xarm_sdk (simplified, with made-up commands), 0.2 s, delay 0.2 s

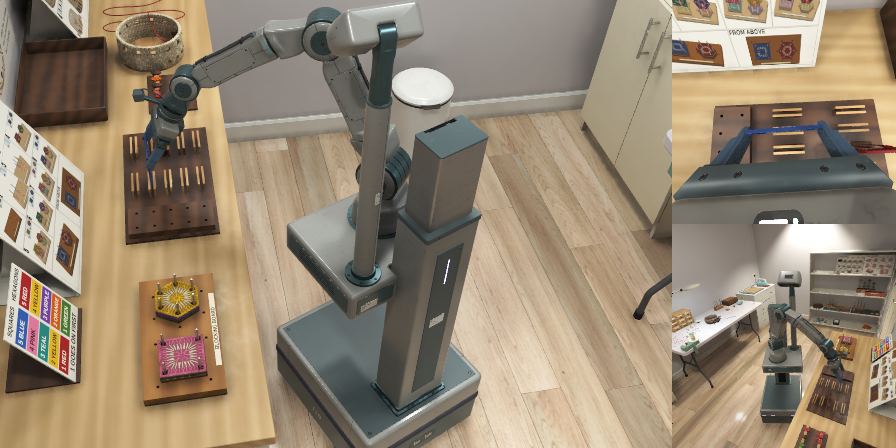R 431 456 141, 20 46 -87, 93 -36 3, 95. Base. Camera -1066 977 1458, 56 -42 -71, -56 -82 4
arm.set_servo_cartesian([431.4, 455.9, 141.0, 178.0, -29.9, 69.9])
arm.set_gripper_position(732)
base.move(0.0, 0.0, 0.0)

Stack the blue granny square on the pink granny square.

arm.set_servo_cartesian([336.6, 487.0, 163.3, 156.6, -23.3, 99.9])
arm.set_gripper_position(655)
base.move(0.1, 0.1, 0.0)
